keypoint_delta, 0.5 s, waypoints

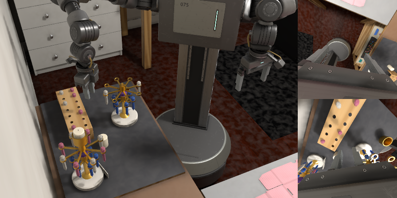R -247 921 1055, 1 100 0, 37 0 93, 30. L 380 804 981, 0 100 0, -88 0 -47, 110. Base. Camera 1116, 0 67 74, 100 0 0

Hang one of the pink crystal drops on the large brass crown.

R450572497495500501500500499 L501500500 B500500500
